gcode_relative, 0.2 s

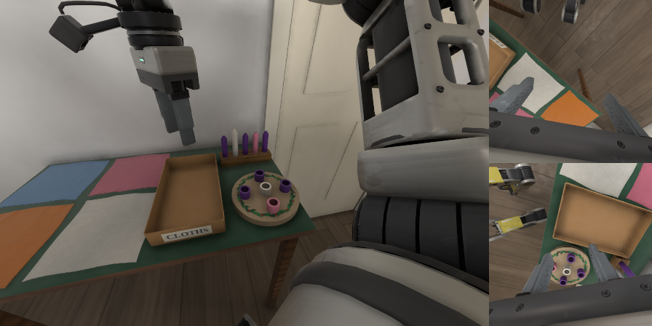R 377 -156 995, 0 0 -100, 100 -2 0, 55. L 366 170 1005, 0 0 -100, 0 100 0, 110. Base. Head -43 36. Camera 104 -59 1116, 60 -55 -58, -68 -73 0

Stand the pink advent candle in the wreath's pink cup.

T1 G91 G1 X8.9 Y-24.5 Z-2.2 A-0.1 B0.0 C-2.0 S55.4
